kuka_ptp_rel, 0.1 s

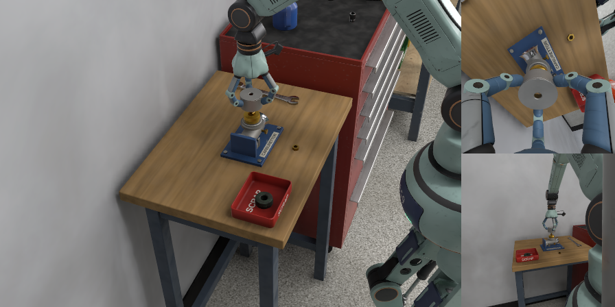R joints 30 27 97 4 51 -124, 440 -260 149, 0 0 -100, -3 100 0, 53, tips 0 -35 140, 30 17 138, -30 17 138. Torso joints 304. Base. Camera 538 982 1054, -2 -75 -66, -100 7 -5

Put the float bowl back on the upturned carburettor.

PTP_REL {A1 -0.31, A2 0.28, A3 0.19, A4 -0.64, A5 -0.53, A6 0.74}
GRIP(38.1)
